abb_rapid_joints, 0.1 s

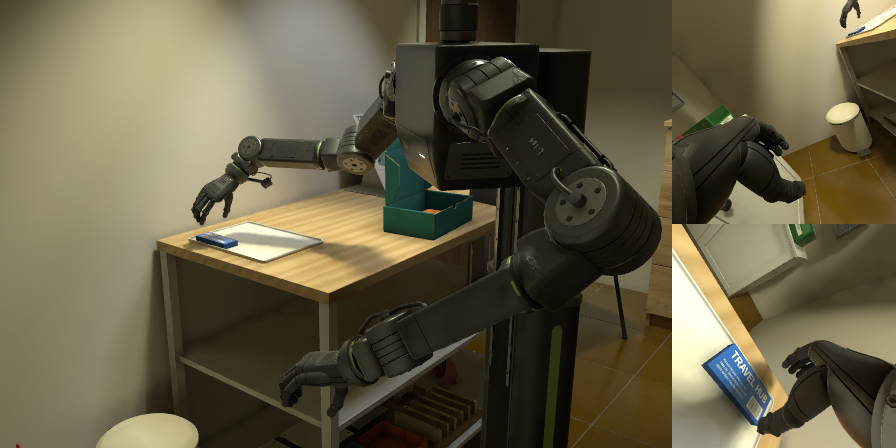R joints 13 51 10 60 77 -58 -87, 500 -595 875, 27 -32 -91, 76 65 0, 67, tips 12 0 105, 17 79 105, 3 79 105, -10 79 102, -23 80 90. L joints -26 73 -25 114 -50 2 107, 341 267 816, 16 -28 -95, -81 51 -29, 44, tips 13 -11 105, 18 -68 105, 3 -68 106, -10 -68 102, -23 -69 92. Torso joints 782. Base. Camera 436 1153 1339, -14 -95 -27, -99 15 -1
T_ROB_R: MoveAbsJ [12.5,50.8,10.3,60.2,76.6,-57.9,-87.2], vmax, fine, tool0;
T_ROB_R: g_MoveTo 67.1;
T_ROB_R: Set_thumb [12.2,-0.4,104.8];
T_ROB_R: Set_index [17.2,79.3,105.3];
T_ROB_R: Set_middle [3.2,79.3,105.5];
T_ROB_R: Set_ring [-10.2,79.1,102.4];
T_ROB_R: Set_little [-23.1,80.3,89.6];
T_ROB_L: MoveAbsJ [-25.8,73.0,-24.7,114.4,-50.3,2.0,106.9], vmax, fine, tool0;
T_ROB_L: g_MoveTo 43.8;
T_ROB_L: Set_thumb [12.9,-11.2,104.7];
T_ROB_L: Set_index [17.6,-67.7,105.3];
T_ROB_L: Set_middle [3.4,-67.6,105.6];
T_ROB_L: Set_ring [-10.2,-68.1,101.8];
T_ROB_L: Set_little [-23.4,-69.3,92.0];
Set_torso [781.7];
Set_base [0.0,0.0,0.0];

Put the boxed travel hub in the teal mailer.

T_ROB_R: MoveAbsJ [12.3,50.0,10.2,59.4,76.7,-57.1,-88.3], vmax, fine, tool0;
T_ROB_R: g_MoveTo 64.5;
T_ROB_R: Set_thumb [12.2,0.6,104.8];
T_ROB_R: Set_index [17.2,76.3,105.3];
T_ROB_R: Set_middle [3.2,76.3,105.5];
T_ROB_R: Set_ring [-10.2,77.1,102.4];
T_ROB_R: Set_little [-23.1,80.6,90.1];
T_ROB_L: MoveAbsJ [-25.7,73.1,-24.9,114.4,-50.3,2.0,107.0], vmax, fine, tool0;
T_ROB_L: g_MoveTo 44.1;
T_ROB_L: Set_thumb [12.8,-11.3,104.7];
T_ROB_L: Set_index [17.7,-67.9,105.3];
T_ROB_L: Set_middle [3.4,-67.8,105.6];
T_ROB_L: Set_ring [-10.1,-68.0,101.9];
T_ROB_L: Set_little [-23.3,-69.2,91.9];
